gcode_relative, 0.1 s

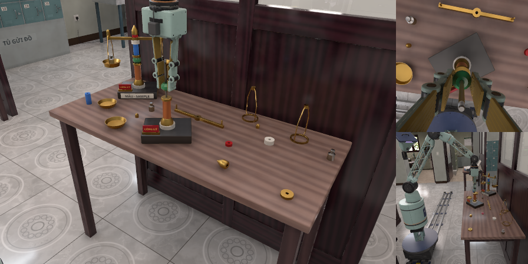R 779 -116 969, -1 0 -100, -16 -99 0, 34. Base. Camera -106 -638 1365, 79 35 -50, 42 -91 2

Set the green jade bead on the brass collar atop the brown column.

G91 G1 X-0.6 Y0.0 Z-6.6 A0.0 B0.0 C0.0 S31.2
